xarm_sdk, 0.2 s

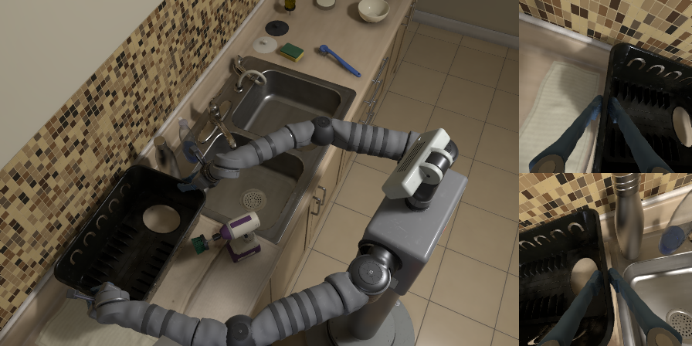R 726 215 161, 66 21 -72, 14 -98 -17, 12. L 707 674 160, 65 -2 -76, 16 -97 17, 10. Camera -12 758 1526, 33 -44 -83, -83 -56 -4
right.set_servo_cartesian([726.0, 215.2, 160.7, -167.0, -42.7, -0.9])
right.set_gripper_position(83)
left.set_servo_cartesian([706.6, 674.4, 160.5, 167.5, -39.3, 17.1])
left.set_gripper_position(69)

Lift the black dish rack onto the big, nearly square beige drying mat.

right.set_servo_cartesian([725.1, 216.3, 126.5, -167.5, -42.6, 0.1])
right.set_gripper_position(0)
left.set_servo_cartesian([706.9, 672.9, 127.5, 168.7, -39.6, 15.8])
left.set_gripper_position(0)
